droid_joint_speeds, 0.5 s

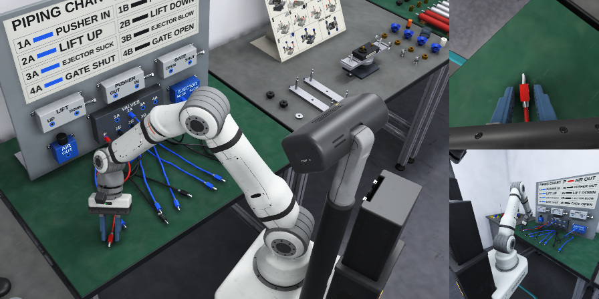R joints -14 31 107 34 57 -132, 498 217 15, -27 42 -87, 84 54 0, 28. Torso joints 351. Base. Camera -219 809 1222, 37 -62 -69, -83 -55 4

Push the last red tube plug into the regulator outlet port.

[0.00, 0.00, 0.00, 0.00, 0.00, 0.01, 1.00, 0.000, 0.000, 0.000, 0.000]
